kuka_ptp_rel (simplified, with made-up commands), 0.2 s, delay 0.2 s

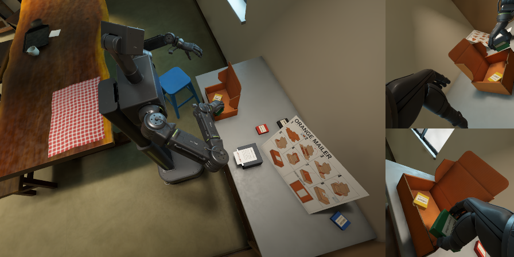R joints 59 41 -98 130 6 -66 76, 403 -24 118, 18 10 -98, 85 48 21, 49, tips 13 9 104, 18 70 105, 4 71 105, -11 71 102, -23 67 92. L joints -45 51 42 126 100 -44 -43, 379 350 217, 36 -25 -90, -74 52 -44, 78, tips 13 6 105, 17 -84 106, 3 -85 105, -11 -85 102, -23 -84 88. Torso joints 831. Base. Camera 235 -609 1119, -1 45 -89, 96 -26 -14

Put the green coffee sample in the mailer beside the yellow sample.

R: PTP_REL {A1 -0.50, A2 -2.16, A3 0.16, A4 -8.00, A5 3.28, A6 4.89, A7 -2.26}
R: GRIP(34.7)
L: PTP_REL {A1 -0.06, A2 0.04, A3 -0.01, A4 0.20, A5 -0.21, A6 0.11, A7 0.25}
L: GRIP(78.9)
